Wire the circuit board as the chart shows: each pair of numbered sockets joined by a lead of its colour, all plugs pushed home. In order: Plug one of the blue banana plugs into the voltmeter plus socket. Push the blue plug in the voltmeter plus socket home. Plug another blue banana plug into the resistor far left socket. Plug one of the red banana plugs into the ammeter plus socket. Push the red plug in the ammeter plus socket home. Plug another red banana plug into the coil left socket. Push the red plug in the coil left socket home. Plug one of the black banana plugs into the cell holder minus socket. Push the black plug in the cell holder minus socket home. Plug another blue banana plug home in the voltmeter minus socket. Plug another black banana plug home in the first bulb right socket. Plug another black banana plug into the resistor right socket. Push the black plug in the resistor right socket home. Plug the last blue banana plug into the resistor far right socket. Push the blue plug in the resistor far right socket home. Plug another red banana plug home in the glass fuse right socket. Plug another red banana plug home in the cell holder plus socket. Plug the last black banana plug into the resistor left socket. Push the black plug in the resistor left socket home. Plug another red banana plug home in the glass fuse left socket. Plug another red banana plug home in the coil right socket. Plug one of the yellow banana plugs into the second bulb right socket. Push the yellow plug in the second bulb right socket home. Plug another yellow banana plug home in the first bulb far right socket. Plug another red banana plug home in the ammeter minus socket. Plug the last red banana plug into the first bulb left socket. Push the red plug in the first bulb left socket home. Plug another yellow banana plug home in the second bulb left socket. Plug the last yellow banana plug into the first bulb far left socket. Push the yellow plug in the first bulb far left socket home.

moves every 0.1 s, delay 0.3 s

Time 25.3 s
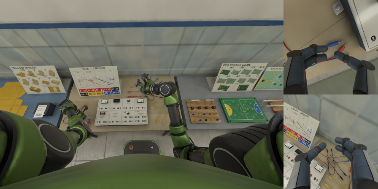C562 R498653361462541583578467553022t500480645i512519647m488519647e555657247 L376742315500600501576501435015t500516630i512485631m488484630e418650271 E500562

L499502499499546500500
L500501499500545501500
L500501499500540501500
L500501499500533501500
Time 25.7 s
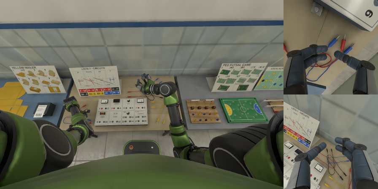C562 R498653361462541583578467553022t500480645i512519647m488519647e555657247 L375742316500600500532500405015t500516630i512485631m488484630e420650273 E500562

L499501500500523500500
L500501500500513500500
L500501500500506500500
hold
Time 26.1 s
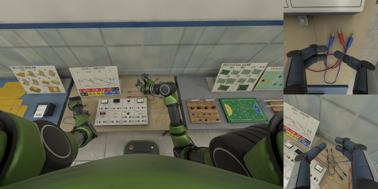C562 R498653361462541583578467553022t500480645i512519647m488519647e555657247 L375742316500600500489500401015t500516630i512485631m488484630e425652271 E500562

hold
hold
L503505499500501500500
L505510499500503501500
